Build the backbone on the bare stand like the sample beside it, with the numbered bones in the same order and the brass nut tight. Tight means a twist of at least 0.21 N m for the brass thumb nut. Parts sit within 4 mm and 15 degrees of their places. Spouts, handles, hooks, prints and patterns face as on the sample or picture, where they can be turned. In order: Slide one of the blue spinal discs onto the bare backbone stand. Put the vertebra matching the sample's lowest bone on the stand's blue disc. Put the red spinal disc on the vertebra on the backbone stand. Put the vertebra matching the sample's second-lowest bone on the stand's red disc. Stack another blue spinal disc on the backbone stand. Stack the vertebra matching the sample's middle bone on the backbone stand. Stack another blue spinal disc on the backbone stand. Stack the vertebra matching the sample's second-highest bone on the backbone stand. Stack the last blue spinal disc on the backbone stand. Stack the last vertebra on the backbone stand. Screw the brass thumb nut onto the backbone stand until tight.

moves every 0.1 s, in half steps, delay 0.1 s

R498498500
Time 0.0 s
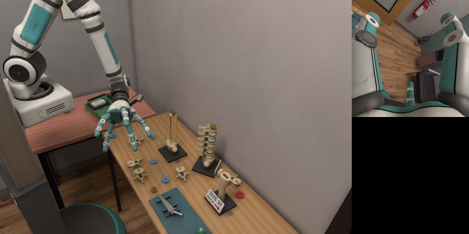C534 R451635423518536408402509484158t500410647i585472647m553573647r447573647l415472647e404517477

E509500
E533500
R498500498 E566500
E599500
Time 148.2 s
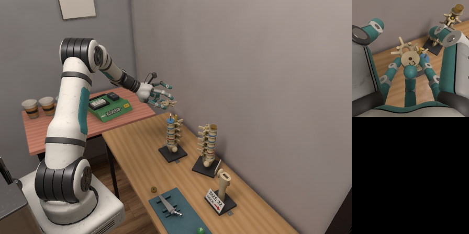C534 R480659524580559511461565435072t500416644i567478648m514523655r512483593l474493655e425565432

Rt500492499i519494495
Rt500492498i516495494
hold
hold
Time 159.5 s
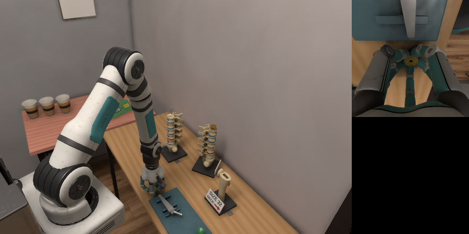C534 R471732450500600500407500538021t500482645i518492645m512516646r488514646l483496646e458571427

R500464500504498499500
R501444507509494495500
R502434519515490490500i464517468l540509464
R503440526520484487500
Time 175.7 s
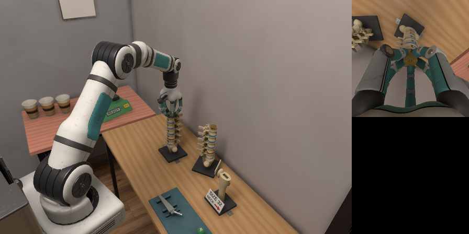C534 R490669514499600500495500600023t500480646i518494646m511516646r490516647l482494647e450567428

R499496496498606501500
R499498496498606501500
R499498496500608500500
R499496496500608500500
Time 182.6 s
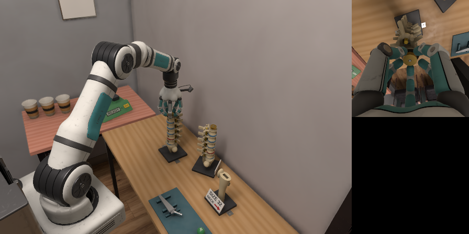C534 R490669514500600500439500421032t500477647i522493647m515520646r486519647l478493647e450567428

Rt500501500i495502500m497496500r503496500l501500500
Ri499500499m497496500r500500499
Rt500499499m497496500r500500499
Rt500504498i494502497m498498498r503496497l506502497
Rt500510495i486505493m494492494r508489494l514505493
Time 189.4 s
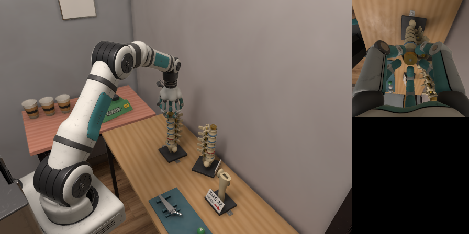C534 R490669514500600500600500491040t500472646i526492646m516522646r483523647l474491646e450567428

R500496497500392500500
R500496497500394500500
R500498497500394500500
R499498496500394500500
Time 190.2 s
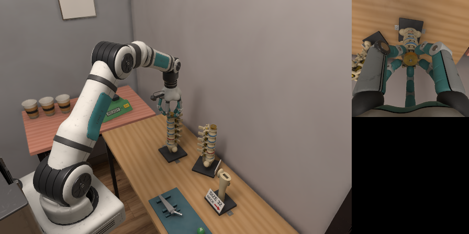C534 R490668514500600500516500599040t500472646i526492646m516522646r483523647l474491646e450567428

R500498497501394502500
R500496497503392500500
R499496496502392499500
R499498496502394499500
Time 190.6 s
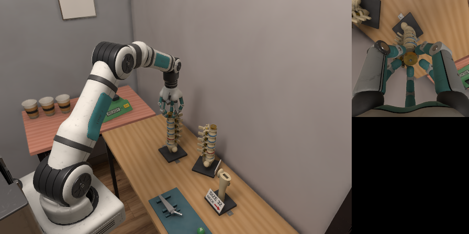C534 R490668514499600500441499581040t500472646i526492646m516522646r483523647l474491646e450567428

R500498497500394500500
R500498497500394500500
R500498497502392499500
R500498497502392499500
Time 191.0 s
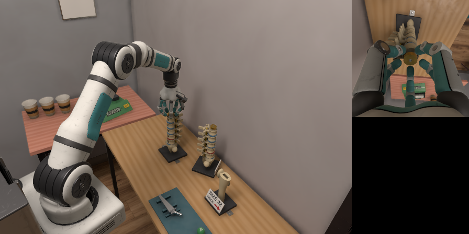C534 R490668514499600500401499516040t500472646i526492646m516522646r483523647l474491646e450567428

R500496497500394500500
R500498497500394500500
R499498496502402499500
R499498496502440499500
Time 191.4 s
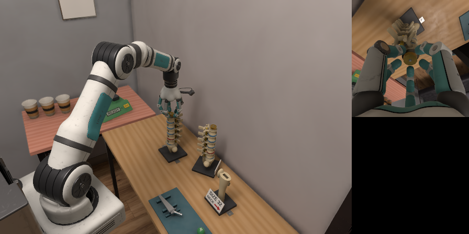C534 R490668514499600500420499440040t500472646i526492646m516522646r483523647l474491646e450567428

hold
hold
hold
hold
hold
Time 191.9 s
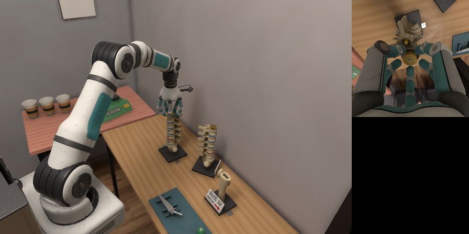C534 R490668514500600500438500422040t500472646i526492646m516522646r483523647l474491646e450567428

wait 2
Rt500501500i498500500m499499500r502498500l501501500
Rt500504500i496501500m498497500r503496500l504501500
Ri496501500r503496500
Rt500504500i496501500m498497500r503496499l504501500
Rt500504500i496501500m498497500r503496499l504502500
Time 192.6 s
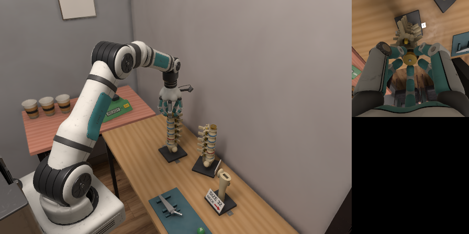C534 R490668514500600500438500422033t500476646i523493646m514520646r486519647l477492646e450567428

Rt500504500i496501500m498497500r503496500l504502500
Rt500504500i495501500m498497500l504502500
Rt500499500i495502500m498497500r499501500l505501500
Ri499500500m497497501l500499500
Rt500504498i495502497m498497498r504495497l505501497
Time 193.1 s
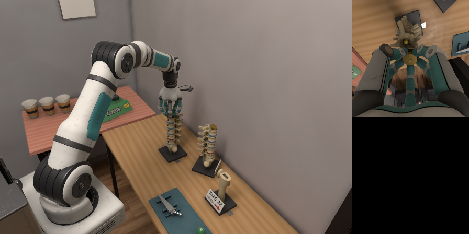C534 R490668514500600500438500422027t500478647i519494647m512517647r487518647l480494647e450567428

Rt500511496i488504493m493491494r509487494l513504493
Rt500516493i480507488m489485488r513482489l520507488
R500498497500510500500t500516492i479507487m488483488r513481488l521507487
R500498497500548500500t500515492
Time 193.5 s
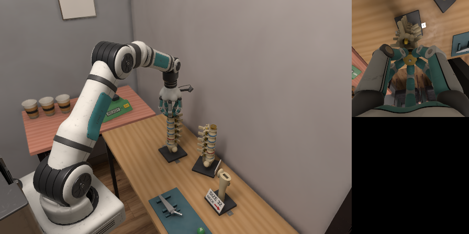C534 R490668514500600500437500422023t500480646i518494646m511516646r489517646l481494646e450567428

R499498496500586500500m489484489r512481487l521506488
R500498497500604500500l521505488
R500498497498606501500i481508488
R500498497500606500500
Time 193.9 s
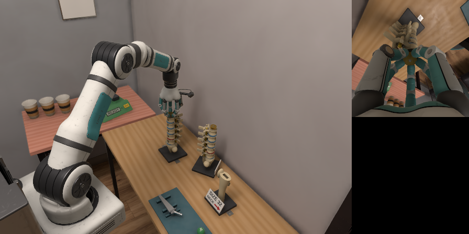C534 R490669514500600500404500473023t500480646i517493646m511515646r490517646l481495646e450567428

R500498497500608500500
R500498497500608500500i481509488r510480487
R500498497501608502500
R500498497500606500500
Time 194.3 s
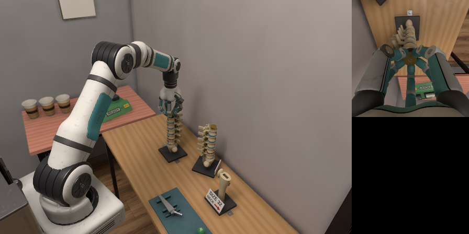C534 R489669514500600500413500550023t500480646i518494646m511515646r490517646l481494646e450567428

R500498497498606501500
R502498496500606500500
R502498496500608500500
R502498496500608500500
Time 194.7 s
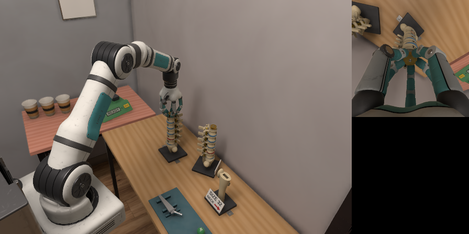C534 R489669514500600500474500597023t500480646i518494646m511515646r490517646l481494646e450567428

R502498496501608502500
R502498496500606500500
R501498494500606500500i481509488m489485490r510479487l520504489
R501498494500608500500
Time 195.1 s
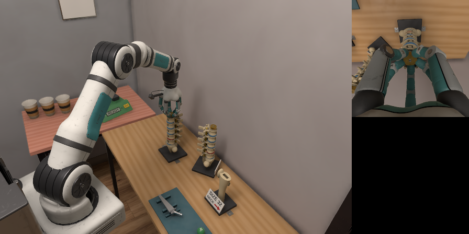C534 R489669514500600500551500586023t500480646i518494646m511515646r490517646l481494646e450567428

R501498494501608502500
R501498494500606500500
R501498494498606501500
R501498494498608501500
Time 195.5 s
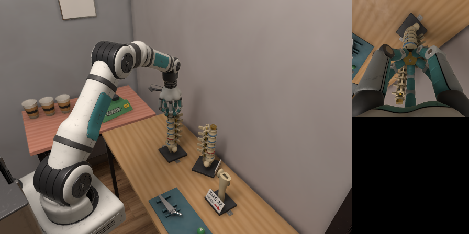C534 R490669514500600500597500524023t500480646i518494646m511516646r489517646l481494646e450567428

R501498494500608500500
R501498494500606500500
R501498494500606500500
R499498496500608500500
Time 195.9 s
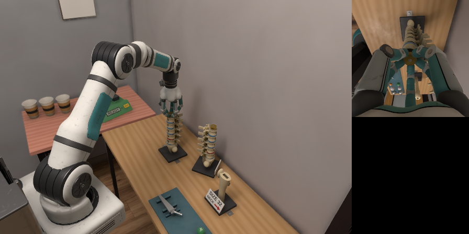C534 R490669514500600500585500448023t500480646i518494646m511515646r489516646l481494646e450567428

R499498496500608500500
R499498496500608500500
R499498496500606500500
R499498496500606500500t501515491m490485490r510479486l520505488
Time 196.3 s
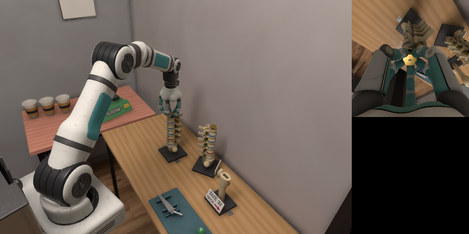C534 R490669514500600500522500403023t500480646i518494646m511515646r489516646l481494646e450567428

R499498496500576500500
R499498496500534500500
hold
hold
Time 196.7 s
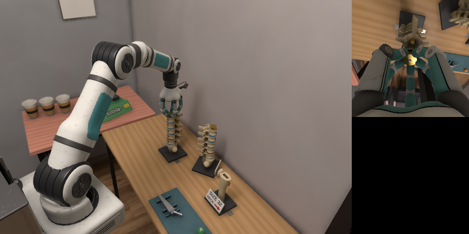C534 R490669514500600500478500402023t500480646i518494646m511515646r489516646l481494646e450567428

Rt501514493i483509490m492487492r510481488l518505490
Rt500507497i492504496m496494497r504491495l509502496
Rt500499500i499500500m499500500r500500501l500500501
Ri501500500m500501500r500501500l499500500
hold
Rt500500499i501500499m501501499r499500499l500500499
Rt500499499i501500499m501501499r499501499l499500499
Rt500494499i506498499m504505499r496505499l494498499
Rt500493500i508498500m504505501r495506500l493498500
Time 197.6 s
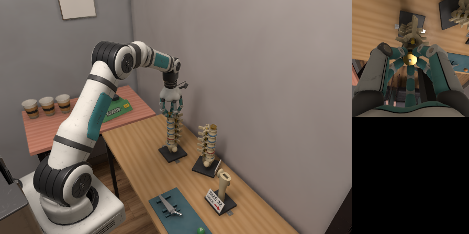C534 R490669514500600500479500402030t500476646i521493646m513518645r487519646l478493646e450567428

Rt500495501i506499501r496504501l495499501
R500496497500498500500t500499501i503500501
R500496497500468500500
R500498497500426500500
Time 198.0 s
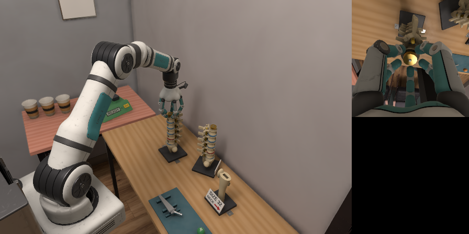C534 R490669514500600500482500402040t500471647i527491647m516522647r483523647l473491647e450567428

R500498497500400500500t500501500
R500498497501394502500
R500498497501394502500
R500498497502394499500
